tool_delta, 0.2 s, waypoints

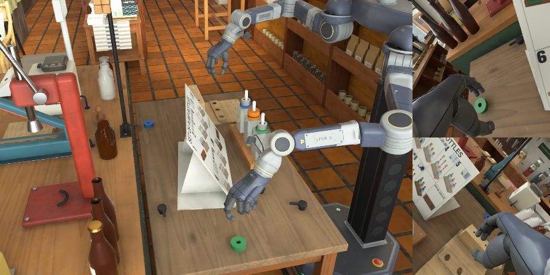R 39 635 1575, -1 100 0, -89 0 -46, 23, tips 15 28 124, 24 66 125, 7 66 125, -10 40 66, -21 39 59. L 90 783 870, 1 100 1, 87 -1 49, 61, tips 15 -9 124, 24 -85 126, 7 -84 125, -10 -40 66, -21 -39 60. Base. Camera 861, -1 52 85, 100 2 0

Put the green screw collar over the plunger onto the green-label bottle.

R500500500500500500499t500500500i500499500m500500500r500500500l501501500 L469473516501499483501t500500500i500500500m500501500r500500500l500500499 B500500500
